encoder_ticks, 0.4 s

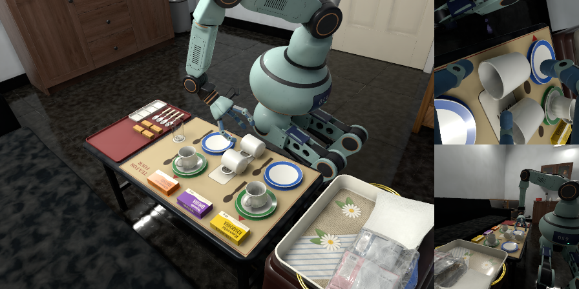R joints 121 67 107 44 65 -120, -111 -323 524, 71 19 -68, 56 -74 37, 88, tips 0 -52 146, 45 26 146, -45 26 146. Torso joints 23. Base. Camera 533 -1086 1240, -57 55 -62, 74 67 -8
3428,2813,3264,2550,2786,681,88,0,-52,146,45,26,146,-45,26,146,23,0,0,2048

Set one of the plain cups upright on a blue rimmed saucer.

3542,2980,3181,2646,2937,579,88,0,-52,146,45,26,146,-45,26,146,23,0,0,2048
